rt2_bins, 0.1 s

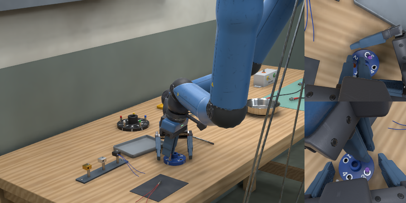R 427 -61 21, -42 64 -64, 84 54 0, 94. L 433 -33 45, 26 0 -97, 1 -100 1, 13. Base. Camera -376 1274 685, 53 -80 -29, -84 -54 -3

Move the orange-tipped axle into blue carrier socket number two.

0 129 127 129 128 128 128 0 128 128 133 128 128 128 220 128 128 128
